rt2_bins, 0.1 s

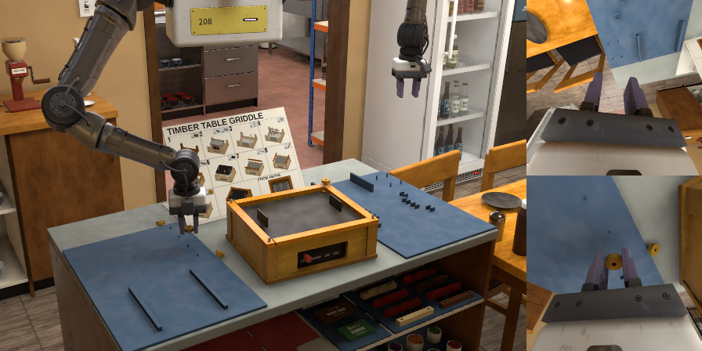R 278 -162 77, 0 1 -100, 14 99 1, 24. L 60 559 335, 1 0 -100, -19 -98 0, 36. Base. Camera 1774 -363 846, -89 24 -38, 26 97 0

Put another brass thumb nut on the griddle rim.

0 126 135 135 128 128 141 254 128 128 128 128 128 128 158 128 128 128
